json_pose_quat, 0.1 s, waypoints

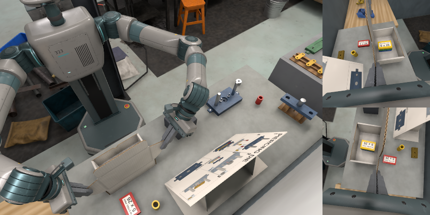R 747 -176 174, -1 27 -96, 100 5 0, 2. L 730 140 155, 3 -57 -82, -100 -5 0, 2. Base. Camera 1036 -3 905, -51 25 -82, 51 86 -5
{"right": {"position": [0.747, -0.176, 0.174], "rotation": [0.100, -0.683, -0.717, -0.095], "gripper": 0.002}, "left": {"position": [0.730, 0.140, 0.155], "rotation": [0.205, 0.692, -0.657, 0.219], "gripper": 0.002}, "base": [0.000, 0.000, 0.000]}

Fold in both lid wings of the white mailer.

{"right": {"rotation": [0.100, -0.688, -0.713, -0.095], "gripper": 0.000}, "left": {"rotation": [0.207, 0.695, -0.653, 0.218], "gripper": 0.000}}
